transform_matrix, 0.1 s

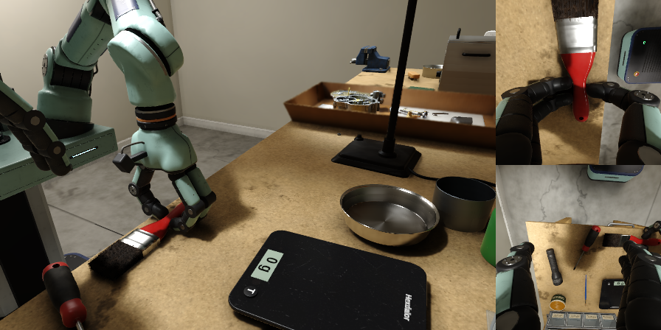R 675 -308 181, 0 0 -100, 0 100 0, 152, tips 0 -92 177, 15 90 178, -15 90 178. L 701 -59 3, 3 0 -100, -100 -2 -3, 21, tips 0 24 158, 15 -18 160, -15 -20 160. Camera 1066 -420 337, -46 78 -42, 87 50 -2
right matrix: -1.000 0.001 0.000 0.675 0.001 1.000 0.000 -0.308 0.000 0.000 -1.000 0.181; gripper: 0.152; thumb: 0.000 -0.092 0.177; index: 0.015 0.090 0.178; middle: -0.015 0.090 0.178
left matrix: 0.020 -0.999 0.025 0.701 -1.000 -0.020 0.002 -0.059 -0.001 -0.025 -1.000 0.003; gripper: 0.021; thumb: 0.000 0.024 0.158; index: 0.015 -0.018 0.160; middle: -0.015 -0.020 0.160

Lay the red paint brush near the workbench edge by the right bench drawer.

right matrix: -1.000 0.000 0.000 0.675 0.000 1.000 0.000 -0.308 0.000 0.000 -1.000 0.181
left matrix: 0.020 -0.999 0.025 0.701 -1.000 -0.020 0.002 -0.059 -0.001 -0.025 -1.000 0.002; gripper: 0.025; thumb: 0.000 0.028 0.158; index: 0.015 -0.021 0.160; middle: -0.015 -0.024 0.160
